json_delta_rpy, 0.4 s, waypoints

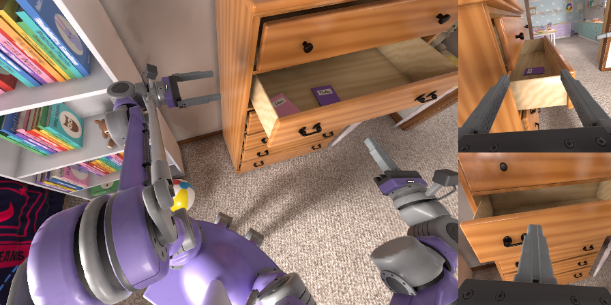R 394 -201 416, 83 51 -20, 50 -86 -13, 0. L 350 260 450, 70 -71 -7, -72 -70 -4, 80. Camera 13 29 832, 39 20 -90, 47 -89 0

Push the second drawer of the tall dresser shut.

{"right": {"position": {"x": 29.8, "y": 8.7, "z": -30.0}, "rotation": {"roll": -14.2, "pitch": -0.2, "yaw": 9.4}}}
